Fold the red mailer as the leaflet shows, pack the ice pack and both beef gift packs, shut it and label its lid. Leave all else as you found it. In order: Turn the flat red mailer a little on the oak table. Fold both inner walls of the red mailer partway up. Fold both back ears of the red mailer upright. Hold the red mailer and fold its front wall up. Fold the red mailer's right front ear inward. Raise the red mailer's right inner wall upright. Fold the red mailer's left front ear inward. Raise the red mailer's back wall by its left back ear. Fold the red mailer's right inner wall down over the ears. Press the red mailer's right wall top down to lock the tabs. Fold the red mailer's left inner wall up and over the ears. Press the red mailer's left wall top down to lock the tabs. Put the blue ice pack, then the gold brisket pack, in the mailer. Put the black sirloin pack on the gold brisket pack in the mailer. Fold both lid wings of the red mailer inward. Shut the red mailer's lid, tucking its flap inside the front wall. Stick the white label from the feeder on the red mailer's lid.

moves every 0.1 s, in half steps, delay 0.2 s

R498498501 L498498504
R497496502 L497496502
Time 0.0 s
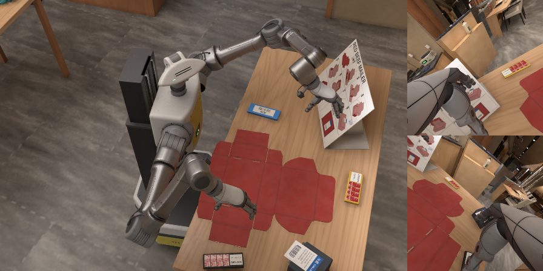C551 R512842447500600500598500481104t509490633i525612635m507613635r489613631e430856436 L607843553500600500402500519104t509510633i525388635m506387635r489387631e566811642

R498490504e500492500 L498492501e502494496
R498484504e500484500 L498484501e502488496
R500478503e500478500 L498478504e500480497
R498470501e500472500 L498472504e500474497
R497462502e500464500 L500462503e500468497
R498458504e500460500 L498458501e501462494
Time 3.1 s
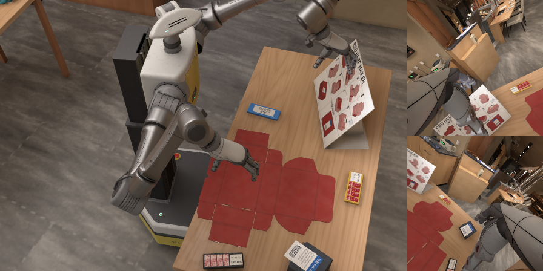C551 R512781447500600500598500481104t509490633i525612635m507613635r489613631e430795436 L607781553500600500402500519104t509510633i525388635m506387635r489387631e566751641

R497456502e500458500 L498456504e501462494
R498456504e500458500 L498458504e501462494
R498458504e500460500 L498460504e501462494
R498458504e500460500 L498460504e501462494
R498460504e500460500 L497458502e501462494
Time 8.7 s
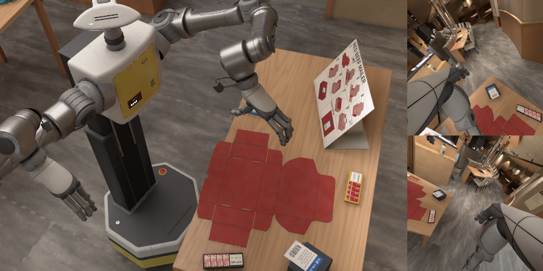C551 R405750407500600500582500442104t509490633i525612635m507613635r489613631e325764431 L527755460485599493420492559104t506539615i525358612m507357612r488357608e537723562

L396514481475488592500e531578510
L396492486477482605500e532588514
L411468492483474620500e532598521
L436444497491468635500e529606523
L477430499500462645500e526612533
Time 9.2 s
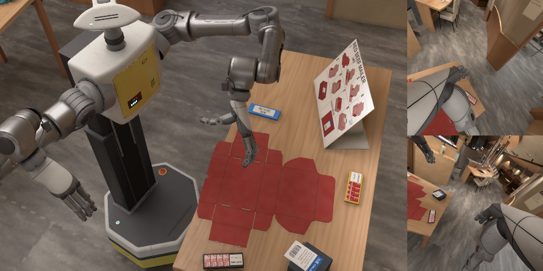C551 R405750407500600500582500442104t509490633i525612635m507613635r489613631e325764431 L499759453425559470437450559104t506539615i525358612m507357612r489357608e544740565

L526430501510458655500e523620535
L576444503519456661500e515624541
L619476501530458666500e505628545
L650524503538460670500e498626548
L663576509545460669500
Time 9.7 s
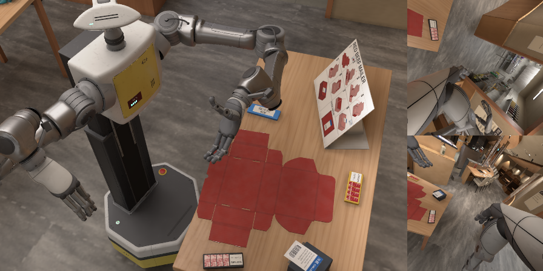C551 R405750407500600500582500442104t509490633i525612635m507613635r489613631e325764431 L498739450438452438521414546104t506539615i525358612m507357612r489357608e551768574

L659632519550462666500
L635676531552464662500
L601708546553466654500e470602561
L568726557556466640500e466592559
L544744565560464622500e463584548
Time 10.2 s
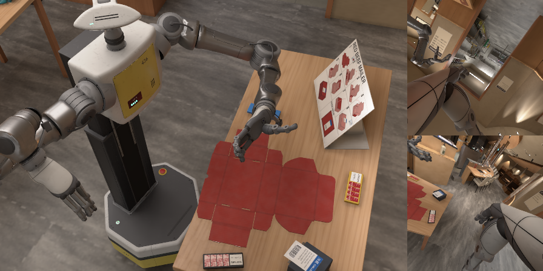C551 R405750407500600500582500442104t509490633i525612635m507613635r489613631e325764431 L543765451545479413589497546104t506539615i525358612m507357612r489357608e548798590

L535748566563462595500e462574532
L529740568563466568500e463564517
L517722572562476549500e466554507
L500688572556486536500e470546502
L486652569547492531500e473536500
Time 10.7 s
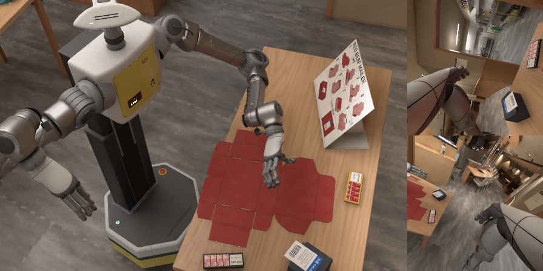C551 R405750407500600500582500442104t509490633i525612635m507613635r489613631e325764431 L557833469545571446544535583104t506539615i525358612m507357612r489357608e538819602

L477614558537496525500e479528498
L478578545527498520500e485518496
L484546529517500513500e492510496
L495518513
hold
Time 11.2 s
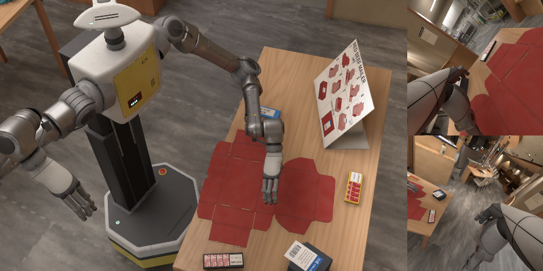C551 R405750407500600500582500442104t509490633i525612635m507613635r489613631e325764431 L553873486524595482532509594104t506539615i525358612m507357612r489357608e531829603

hold
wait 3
L498496504
hold
hold
L473514473507498510500
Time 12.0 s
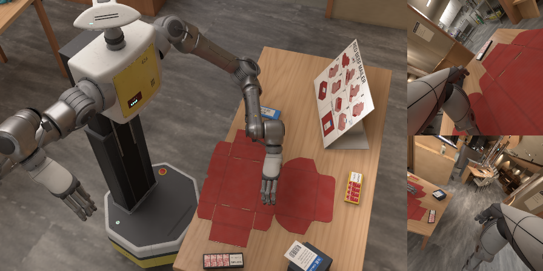C551 R405750407500600500582500442104t509490633i525612635m507613635r489613631e325764431 L552875488522596485532507595104t506539615i525358612m507357612r489357608e531829603

L447528440511496519500
L436534425513494522500
L438536427513494522500
L442542436511494519500
L454548449509496516500
